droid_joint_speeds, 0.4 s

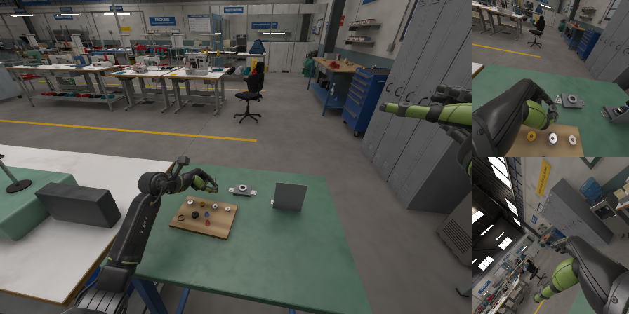R joints 80 54 -47 140 18 -91 149, 478 -186 448, 84 55 2, 54 -83 11, 96, tips 15 -12 123, 21 106 124, 4 106 125, -13 107 122, -28 104 102. L joints 26 21 2 96 -134 69 -141, 593 224 70, 23 -72 -65, -95 -32 2, 5, tips 15 -33 124, 16 -61 125, 6 -45 62, -10 -43 56, -22 -42 51. Torso joints 447. Base. Camera 110 22 537, 81 21 -54, 25 -97 0

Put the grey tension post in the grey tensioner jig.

[0.00, 0.00, 0.00, 0.00, 0.00, -0.01, 0.00, 0.00, 0.000, 0.000, 0.000, 0.000, 0.000, 0.000, 0.000, 0.000, 0.000, 0.000, 0.000, 0.000, 0.000, 0.000, 0.000, 0.37, -0.25, -0.24, -0.55, -0.23, -0.23, -0.03, 1.00, 0.000, 0.000, 0.000, 0.000, 0.000, 0.000, 0.000, 0.000, 0.000, 0.000, 0.000, 0.000, 0.000, 0.000, 0.000, 0.000, 0.000, 0.000, 0.000]
